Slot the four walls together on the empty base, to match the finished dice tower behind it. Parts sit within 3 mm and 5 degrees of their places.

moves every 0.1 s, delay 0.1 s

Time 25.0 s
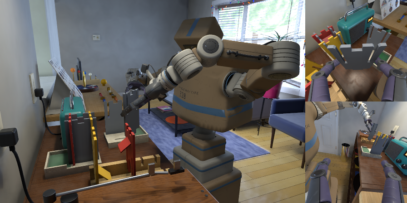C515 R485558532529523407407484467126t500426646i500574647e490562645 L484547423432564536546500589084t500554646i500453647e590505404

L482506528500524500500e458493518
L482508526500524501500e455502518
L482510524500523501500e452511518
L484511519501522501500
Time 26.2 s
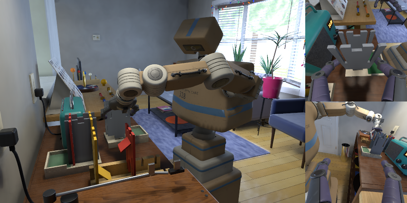C515 R485558533529523407407484467126t500426646i500574647e490562645 L470559443472564572593500537084t500554646i500453647e552515419

hold
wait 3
L503498499
hold
hold
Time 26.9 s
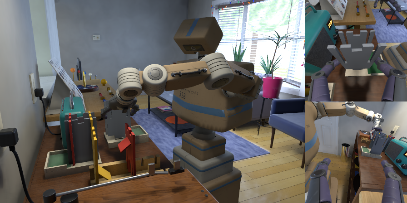C515 R485558533529523407407484467126t500426646i500574647e490562645 L470558443472564572593500537084t500554646i500453647e552515419

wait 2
L503499501
L503501501500500501500
L503503500
L502505500
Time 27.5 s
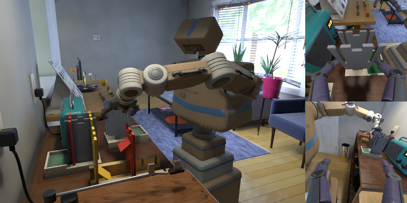C515 R485558533529523407407484467126t500426646i500574647e490562645 L470559443472564572593500537084t500554646i500453647e553514419

L502505500
L502504500
L502505500
L502506500e495510501
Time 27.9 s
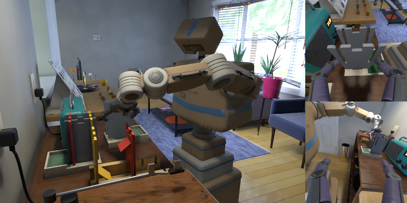C515 R485558533529523407407484467126t500426646i500574647e490562645 L470561443472564572593501536084t500554646i500453647e553515419

L502506500
L502506500
hold
hold
